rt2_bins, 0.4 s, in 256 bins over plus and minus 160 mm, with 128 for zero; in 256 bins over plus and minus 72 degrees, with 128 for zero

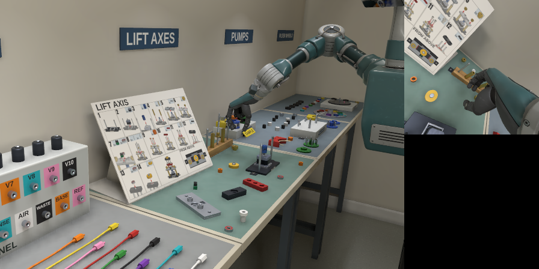R 550 -100 133, 0 -8 -100, 100 -3 0, 30, tips 15 23 125, 24 68 125, 6 69 125, -10 40 66, -21 39 59. Base. Camera -11 1234 504, 45 -85 -27, -87 -48 5

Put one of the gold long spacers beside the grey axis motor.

0 149 127 130 123 128 160 204 128 136 126 128 124 127 128 125 127 128 128 126 128 128 127 128 128 128
